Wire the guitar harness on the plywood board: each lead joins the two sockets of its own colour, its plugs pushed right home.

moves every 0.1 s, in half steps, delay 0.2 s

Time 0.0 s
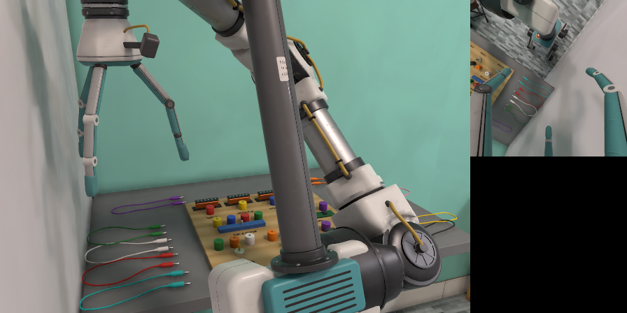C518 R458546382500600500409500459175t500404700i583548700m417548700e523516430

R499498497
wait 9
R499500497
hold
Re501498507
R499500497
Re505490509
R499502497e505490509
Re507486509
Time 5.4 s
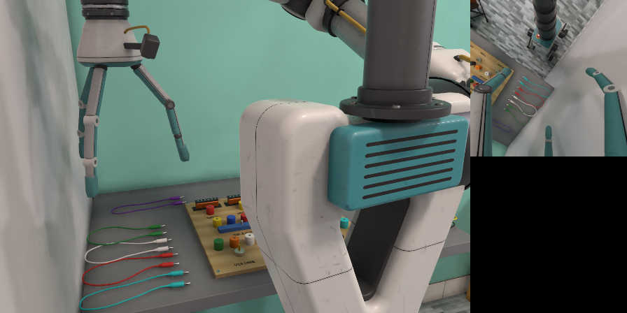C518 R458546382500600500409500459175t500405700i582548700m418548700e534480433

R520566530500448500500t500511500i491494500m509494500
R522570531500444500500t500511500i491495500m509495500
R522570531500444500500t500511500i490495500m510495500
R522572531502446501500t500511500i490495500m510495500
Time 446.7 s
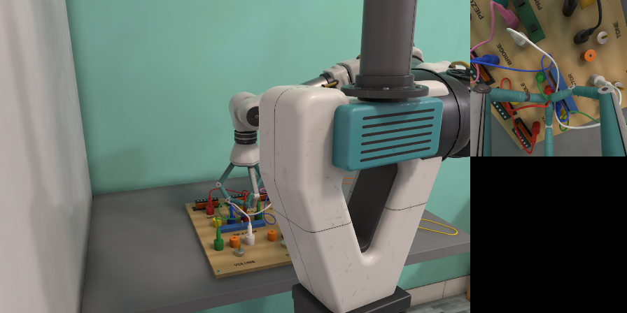C518 R507618485500600500437500422004t500493666i507505667m491506667e594517479

R504524500
R504522501
hold
hold
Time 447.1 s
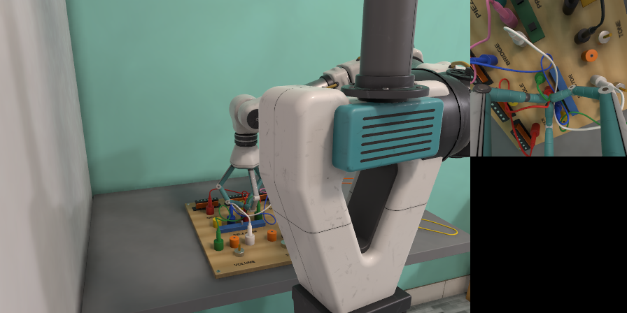C518 R507619485500600500437499422005t500494665i507505667m491506667e594518479

R506512502t500523483i471482477m531481477e500500500
R506504502t500516489i478486484m523485484e498492499
R506500502t500500497i495496495m507495495e498492499
R506494502t500489502i508503500m494502500e503494499
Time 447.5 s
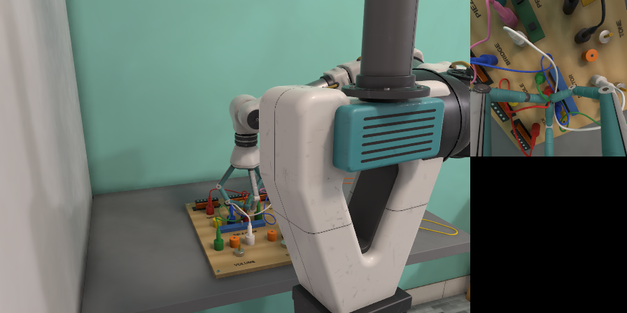C518 R507619485499600500437500422005t500494665i507505666m491506666e594518479

R506478502t500487503i510504501m492503501e505490498
R506456502t500488504i511505502m491504502
R508424507500498500500t500496501i505503501m496502501
R517404522500492500500i500500501
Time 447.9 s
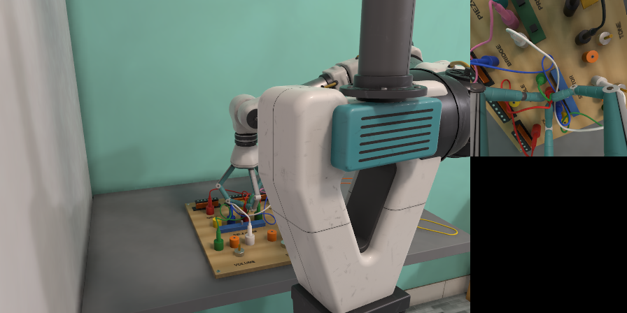C518 R508619485500600500437500423017t500484667i513507666m487507666e594516479

R538414554500484500500t500501500i499499500m501500500
R561440583500478500500t500501500
R577468602501474498500e555498488
R583484609501472498500e553502487
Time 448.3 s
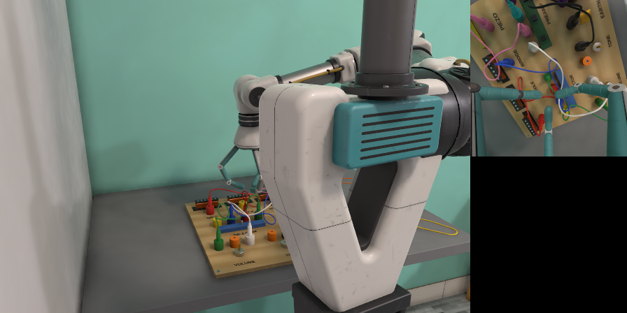C518 R511606489500600500440500420026t500480668i517509668m483510667e599511477

R584490612501470498500
R584496612500470500500
R584496613500470500500
R584498612500470500500e520516497
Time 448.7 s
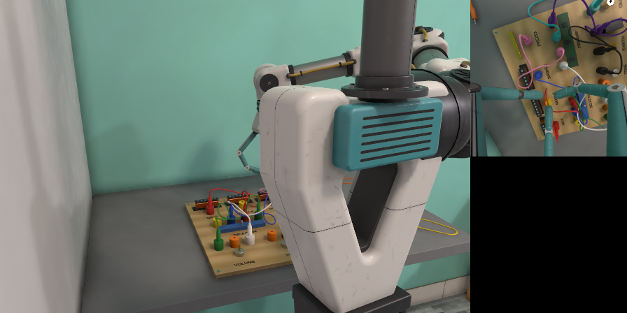C518 R524602507500600499453500412025t500481668i517509667m484510667e608511475

R585500610503470499500e513512499
R585502610503470499500e504512500
R583506609503470499500e494516504
R583506611502470501500
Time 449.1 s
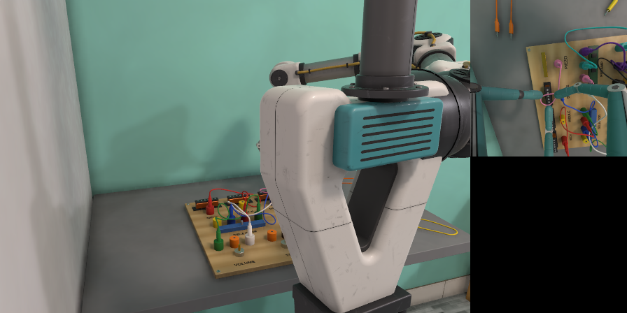C518 R539602527500600499469499405025t500481668i517509667m484510667e613513474

R583510611502470501500
R583514611503470499500
R583524609503470499500
R577536602503472499500
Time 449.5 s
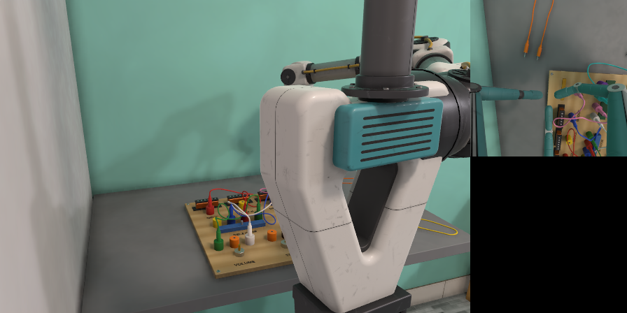C518 R553603546500600499486499401025t500481668i517509667m484510667e611516475

R562560577501478498500e420552517
R539576548503486499500
R520572521
R508554507
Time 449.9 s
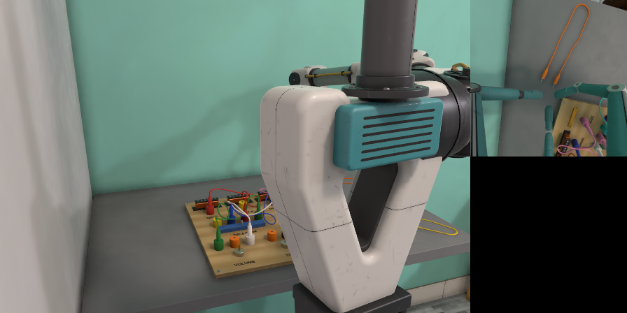C518 R567609564500600499502499400025t500481668i517509667m484510667e600524478

R503530499
hold
hold
R498496495500500500500
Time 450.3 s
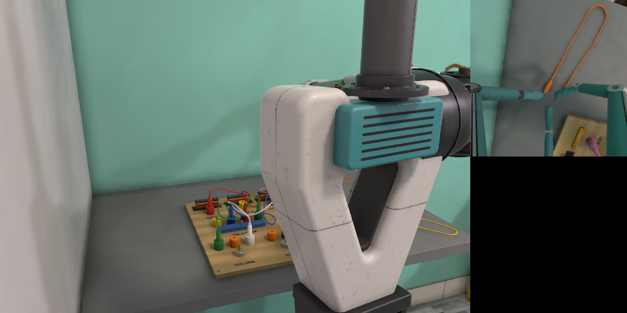C518 R570620567500600499505499400025t500481668i517509667m484510667e596530479

hold
R498496495
hold
R500502494
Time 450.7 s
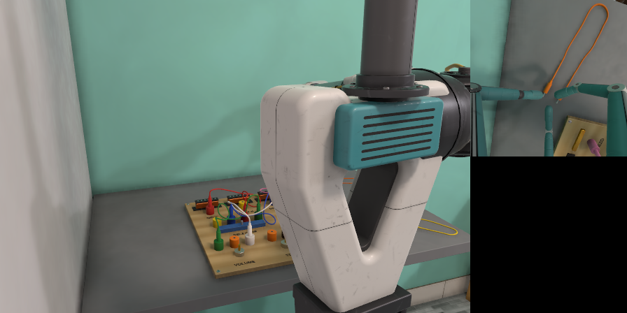C518 R570621567500600500505500400025t500481668i517509667m484510667e595530479

R502514494500498500500
R504530495500496500500
R504546495
R504552495500496500500
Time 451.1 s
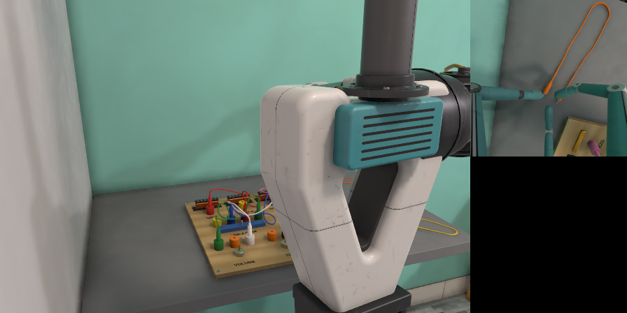C518 R570622567500600499506499400025t500481668i517509667m484510667e595531479

R500548494
R500536494
R500524496
R500514494
